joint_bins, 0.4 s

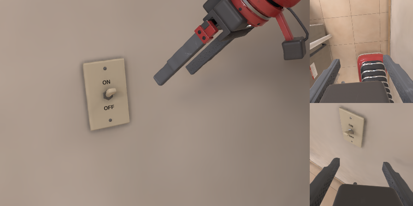R joints -62 21 32 12 -23 -35 58, 713 -199 1191, 37 -68 -64, -88 -47 -1, 80. L joints 8 38 -9 1 8 -39 11, 705 110 1237, 0 0 -100, 0 -100 0, 80. Torso joints 806. Camera 985 279 1291, -41 -87 -26, -89 44 -7

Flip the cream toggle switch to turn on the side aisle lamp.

133 127 126 130 129 126 127 254 127 128 129 128 127 128 128 255 128
